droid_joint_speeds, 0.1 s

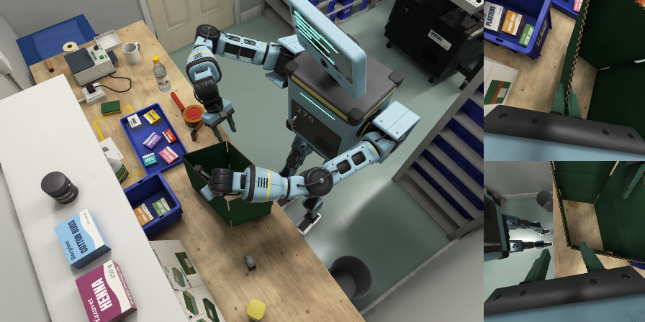R joints 120 52 -92 108 121 -79 -34, 404 -169 312, -1 42 -91, 100 3 0, 56. L joints 98 -4 -67 41 88 -89 -44, 578 -57 243, 1 -38 -93, -100 -2 0, 3. Torso joints 514. Base. Camera 824 422 1398, -31 -37 -87, -75 67 -2

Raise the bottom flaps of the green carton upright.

[-0.08, -0.41, -0.08, -0.02, -0.15, 0.31, 0.29, 0.49, 0.01, 0.01, 0.00, 0.01, 0.00, 0.00, 0.00, 1.00, -0.002, 0.000, 0.000, 0.00]
